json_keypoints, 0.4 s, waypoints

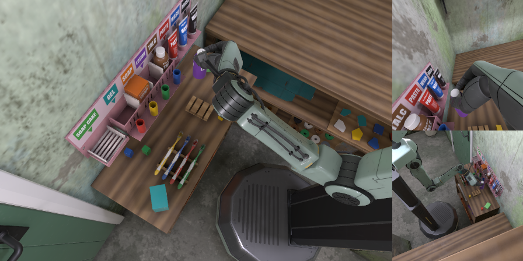R 493 -338 1016, 60 -47 -65, -62 -79 0, 9, tips 19 36 148, 21 75 150, 8 53 76, -14 51 69. Camera 504 155 1654, -3 -37 -93, -99 -11 7
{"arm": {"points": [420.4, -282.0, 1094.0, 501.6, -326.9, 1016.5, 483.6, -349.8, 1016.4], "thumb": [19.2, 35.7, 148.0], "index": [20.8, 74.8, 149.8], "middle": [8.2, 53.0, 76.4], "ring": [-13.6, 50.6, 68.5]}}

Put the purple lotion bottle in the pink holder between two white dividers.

{"arm": {"points": [454.5, -238.6, 1171.4, 533.8, -285.4, 1093.7, 521.8, -301.3, 1093.6], "thumb": [22.2, 57.3, 141.1], "index": [24.8, 53.4, 142.5], "middle": [8.2, 53.4, 75.9], "ring": [-13.6, 50.9, 67.9]}}
